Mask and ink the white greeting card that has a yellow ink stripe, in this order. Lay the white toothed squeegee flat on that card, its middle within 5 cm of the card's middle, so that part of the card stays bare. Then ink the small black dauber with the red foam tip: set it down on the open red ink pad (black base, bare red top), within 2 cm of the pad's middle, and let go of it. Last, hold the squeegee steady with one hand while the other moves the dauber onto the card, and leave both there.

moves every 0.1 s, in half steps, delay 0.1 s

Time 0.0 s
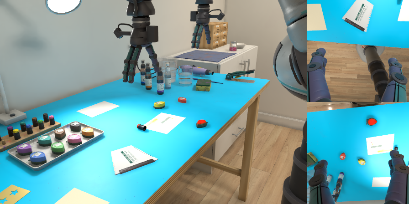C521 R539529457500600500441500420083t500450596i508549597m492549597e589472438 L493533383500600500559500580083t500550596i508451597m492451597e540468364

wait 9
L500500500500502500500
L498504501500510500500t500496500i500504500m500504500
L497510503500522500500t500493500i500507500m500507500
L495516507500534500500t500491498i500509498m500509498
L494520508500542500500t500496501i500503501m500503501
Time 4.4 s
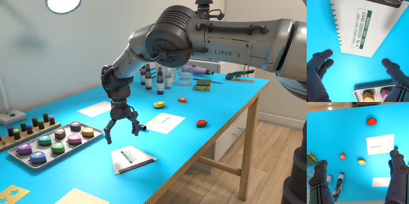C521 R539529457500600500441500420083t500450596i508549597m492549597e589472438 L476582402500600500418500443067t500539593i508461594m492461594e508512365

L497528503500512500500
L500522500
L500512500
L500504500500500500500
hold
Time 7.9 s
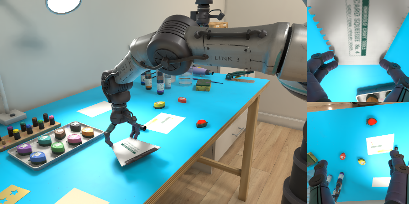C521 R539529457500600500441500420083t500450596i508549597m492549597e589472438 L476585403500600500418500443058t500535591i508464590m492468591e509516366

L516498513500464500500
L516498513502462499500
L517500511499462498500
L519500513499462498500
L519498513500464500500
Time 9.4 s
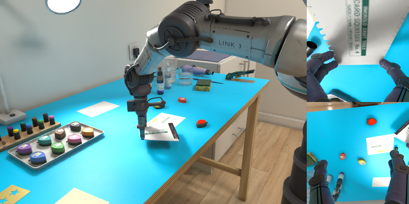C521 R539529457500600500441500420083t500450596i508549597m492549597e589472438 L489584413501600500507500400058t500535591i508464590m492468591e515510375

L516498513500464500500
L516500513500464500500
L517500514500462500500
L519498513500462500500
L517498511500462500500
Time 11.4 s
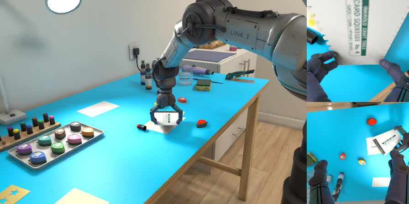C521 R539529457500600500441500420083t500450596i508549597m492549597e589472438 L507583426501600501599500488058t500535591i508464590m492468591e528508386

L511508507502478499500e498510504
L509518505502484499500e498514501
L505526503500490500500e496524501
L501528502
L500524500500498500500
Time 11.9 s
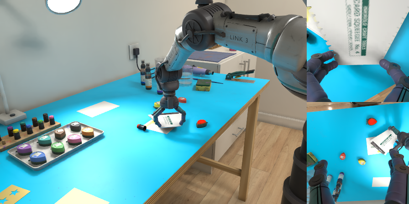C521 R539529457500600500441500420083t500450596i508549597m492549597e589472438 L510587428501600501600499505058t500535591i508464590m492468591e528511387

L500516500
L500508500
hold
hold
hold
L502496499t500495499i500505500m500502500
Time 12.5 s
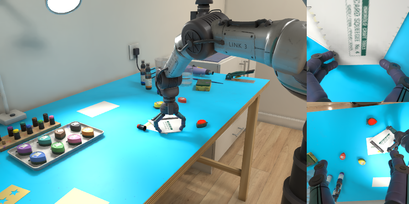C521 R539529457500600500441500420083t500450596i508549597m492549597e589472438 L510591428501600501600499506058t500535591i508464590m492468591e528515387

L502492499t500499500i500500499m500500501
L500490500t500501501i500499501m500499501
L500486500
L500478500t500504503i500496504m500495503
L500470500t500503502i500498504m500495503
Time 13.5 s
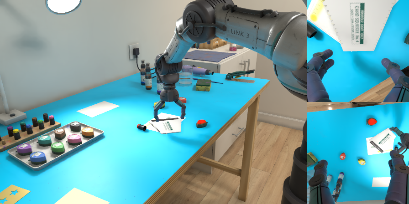C521 R539529457500600500441500420083t500450596i508549597m492549597e589472438 L510581428501600501600499506066t500539593i508461594m492462594e528506386

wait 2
Lt500502501i500499501m500498501
Lt500506502i500495502m500494502
Lt500508503i500492502m500492503
Lt500508502i500492501m500493502
Li500494501m500495501
Lt500503500
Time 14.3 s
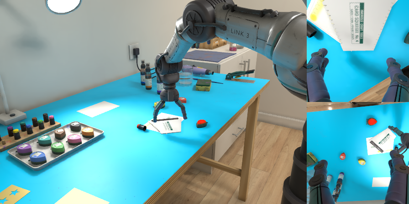C521 R539529457500600500441500420083t500450596i508549597m492549597e589472438 L510580428501600501600499506083t500547596i508453596m492453596e528506386

hold
Li500501500
L500498500500502500500t500498500i500503500m500502500
L496498501501510502500t500494500i500506500m500506500
L493498501503522503500t500491500i500508500m500509500
L490500501502534506500t500490500i500510500m500510500
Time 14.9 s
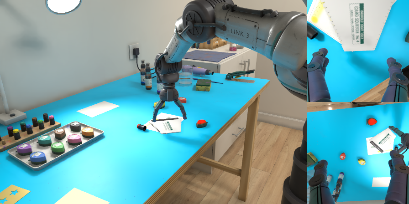C521 R539529457500600500441500420083t500450596i508549597m492549597e589472438 L509580428500600502600500501080t500546596i508455597m492455597e528506386

L488498502504542507500t500490500i500510500m500510500
L486498502505550509500t500492500i500511500m500511500
L483498501505558512500t500493500i500511500m500511500
L481498503503564513500t500494500i500511500m500511500
L483498504502564514500t500494500i500510500m500506500
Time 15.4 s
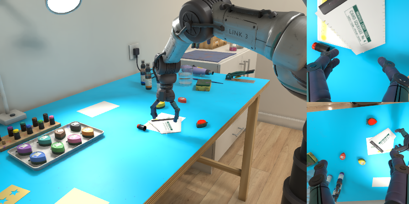C521 R539529457500600500441500420083t500450596i508549597m492549597e589472438 L505580429493600507590509457052t500534596i508470597m492470597e526505384

L483498504502564514500t500494500i500504500m500505500
L481498503500564516500t500493500i500504500m500504500
L481498503498564517500t500502500m500502500
L481498503497564518500t500497499i500507499m500507499
L481498503497564518500i500501500m500501500
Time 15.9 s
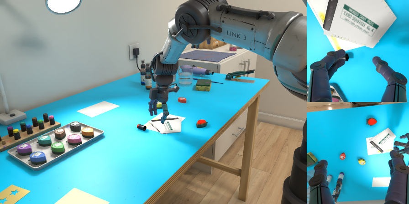C521 R539529457500600500441500420083t500450596i508549597m492549597e589472438 L500580430485598513547519414039t500528597i508478597m492477597e524505383

L481498503497562518500t500495500
L483496504495562519500t500497500i500500499m500501500
L483496504494562521500t500498500i500499500m500499500
L481498503492560522500e489506493
L483498501491556521500t500499500e491504492
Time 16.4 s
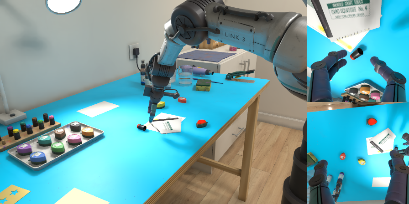C521 R539529457500600500441500420083t500450596i508549597m492549597e589472438 L495579431477595520488518402033t500523596i508479597m492479597e522506381

L484498503493550519500e492504494
L487498503491544518500
L488500502493538516500
L490504501493534514500
L493512501496528511500
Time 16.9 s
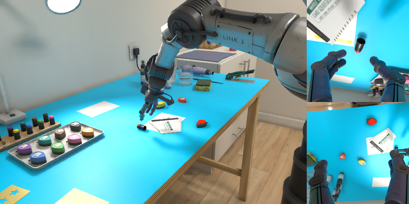C521 R539529457500600500441500420083t500450596i508549597m492549597e589472438 L491579432470592524447505415033t500523596i508479597m492478597e520507379

L494520502496520508500
L496522501497512505500
L499520498
L500512500
hold
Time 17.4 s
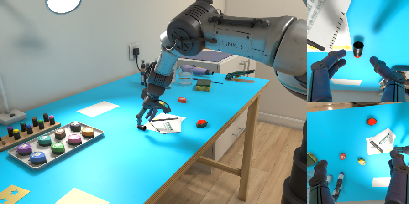C521 R539529457500600500441500420083t500450596i508549597m492549597e589472438 L490584432469591526436500423033t500523596i508479597m492478597e519511380

hold
hold
L497508503
L493518504
L493522504502498499500
L493520504
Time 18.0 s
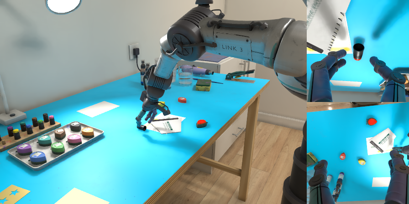C521 R539529457500600500441500420083t500450596i508549597m492549597e589472438 L489586433469591526436500423033t500523596i508479597m492478597e520514380

L493516504
L497512503
L498506501
hold
Li500499500
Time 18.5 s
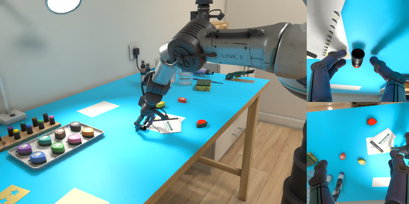C521 R539529457500600500441500420083t500450596i508549597m492549597e589472438 L488590434469591526437501423032t500523596i508479597m492478597e520519381

hold
Lt500498500i500501500m500502500
Lt500495500i500505500m500505500
Lt500492500i500509500m500509500
Lt500489500i500511500m500511500
Lt500490500i500511500m500510500
Lt500496499i500502500m500503499
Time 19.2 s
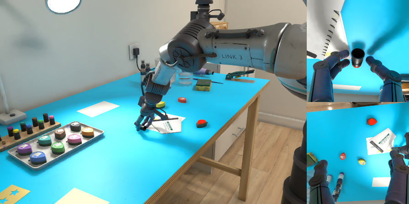C521 R539529457500600500441500420083t500450596i508549597m492549597e589472438 L488590434469591526437501423022t500517596i508483596m492484597e520519381

Lt500491496i500506498m500507497
Lt500487494i500509497m500510496
hold
Li500509497
hold
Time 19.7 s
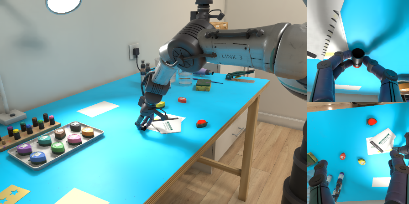C521 R539529457500600500441500420083t500450596i508549597m492549597e589472438 L487590434469591526437501422012t500511596i508487596m492489596e520519381

hold
L500488500
L503472500500498500500
L508460501502494493500t500492497i500506499m500507498
L517456502507490484500
L525470502511484473500i500506498
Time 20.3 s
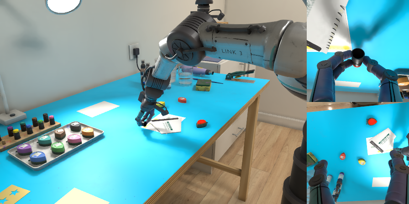C521 R539529457500600500441500420083t500450596i508549597m492549597e589472438 L488585434470592526438502421012t500511596i508488596m492489597e519515380

L535486502513478466500
L542494504513474460500
L545494504514472454500
L547496503513472453500
L547498503510472453500
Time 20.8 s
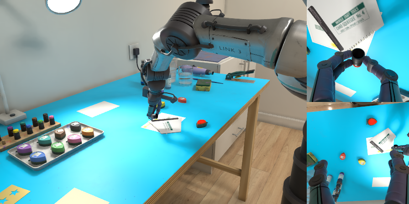C521 R539529457500600500441500420083t500450596i508549597m492549597e589472438 L498581435495594533461529412012t500512596i508488596m492489597e515511375

L547496503506472451500
L545496504504474452500
L546496506503474451500
L547496503500474450500
L547496503497476450500
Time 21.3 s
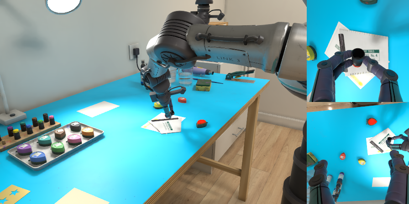C521 R539529457500600500441500420083t500450596i508549597m492549597e589472438 L511580436527587541501543410012t500512596i508488596m492489597e512516371

L545498504497476450500
L545498504495478450500
L545498504495480450500
L544498502493482454500
L541498502492486457500
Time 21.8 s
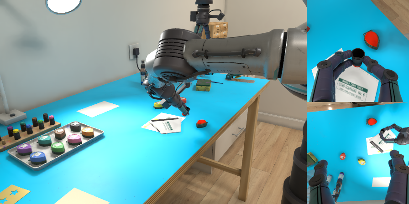C521 R539529457500600500441500420083t500450596i508549597m492549597e589472438 L524579437554569547538530412012t500512596i508488596m492489597e510523369

L537498503492488460500
L531500503492490465500
L528504503493492470500e506532498
L523512502494494474500
L514522501494496484500
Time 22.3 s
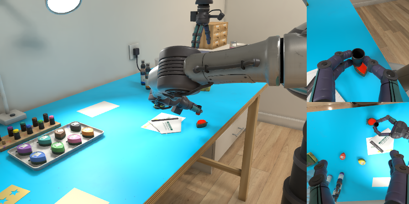C521 R539529457500600500441500420083t500450596i508549597m492549597e589472438 L533579438570551550554507416012t500512596i508488596m492489597e511531368

L507528499496498493500
L504526499
L502518499
L500510500
hold
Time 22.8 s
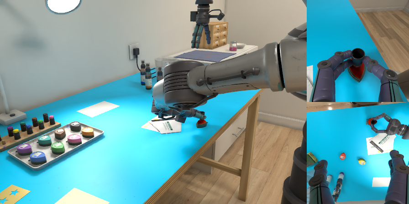C521 R539529457500600500441500420083t500450596i508549597m492549597e589472438 L536585438573546550556500417012t500512596i508488596m492489597e514537370

hold
Lt500494498i500504499m500505498
Lt500498499i500501499m500502499
Lt500501500i500499500m500499500
hold
Lt500501500i500499500m500499500
Li500499500m500499500
Lt500503500i500497500m500497500
